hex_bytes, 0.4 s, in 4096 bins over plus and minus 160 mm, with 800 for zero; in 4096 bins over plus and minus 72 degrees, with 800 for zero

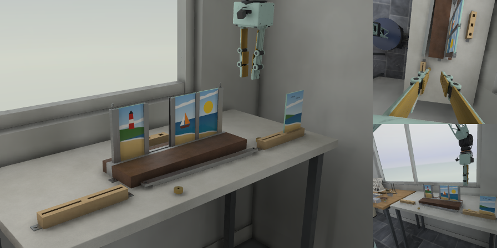R 230 296 1542, -1 100 -1, -65 0 76, 40. Base. Camera 567, 0 31 95, 100 -1 0

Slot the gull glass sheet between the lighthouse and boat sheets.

2E058180B800800800C5C800800800
